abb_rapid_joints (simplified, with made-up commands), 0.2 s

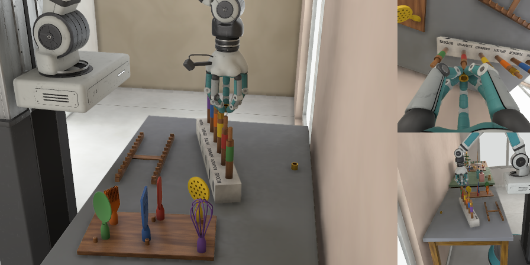R joints 1 15 118 0 47 -66, 512 -9 223, 0 0 -100, 42 91 0, 14, tips 0 -15 146, 15 -5 145, 9 12 146, -9 12 146, -15 -5 145. Torso joints 663. Base. Camera 723 -1165 669, -22 89 -41, 97 24 0
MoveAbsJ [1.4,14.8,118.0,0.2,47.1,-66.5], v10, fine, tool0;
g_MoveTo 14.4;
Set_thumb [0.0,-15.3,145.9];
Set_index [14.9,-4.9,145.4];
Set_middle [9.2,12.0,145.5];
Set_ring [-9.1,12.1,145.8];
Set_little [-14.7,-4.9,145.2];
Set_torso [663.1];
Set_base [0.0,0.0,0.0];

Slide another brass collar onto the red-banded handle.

MoveAbsJ [1.4,14.8,118.0,0.2,47.1,-66.4], v10, fine, tool0;
g_MoveTo 0.0;
Set_thumb [0.0,-8.2,141.8];
Set_index [5.9,-1.9,140.4];
Set_middle [4.1,3.1,140.6];
Set_ring [-4.1,3.1,140.9];
Set_little [-6.7,-1.9,141.2];
Set_base [-0.1,-0.1,0.0];
